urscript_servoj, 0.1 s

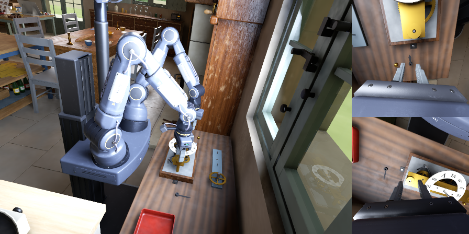R joints -60 33 -44 119 4 44 172, 360 -89 128, 0 0 -100, -41 91 0, 40. L joints 9 22 9 121 -36 43 -73, 375 230 90, 0 0 -100, -98 18 0, 29. Torso joints 465. Base. Camera 404 -833 750, -10 86 -50, 98 18 12
servoj([-1.0486, 0.5706, -0.7649, 2.0702, 0.0771, 0.7634, 3.0092]) # right
rq_move(163) # right
servoj([0.1511, 0.3869, 0.1536, 2.1155, -0.6260, 0.7420, -1.2728]) # left
rq_move(188) # left
set_torso([0.465])
set_base([0.000, 0.000, 0.0000])

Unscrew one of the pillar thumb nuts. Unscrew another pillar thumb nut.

servoj([0.0926, 0.3352, 0.2378, 2.1110, -0.5818, 0.8436, -1.3523]) # left
rq_move(163) # left
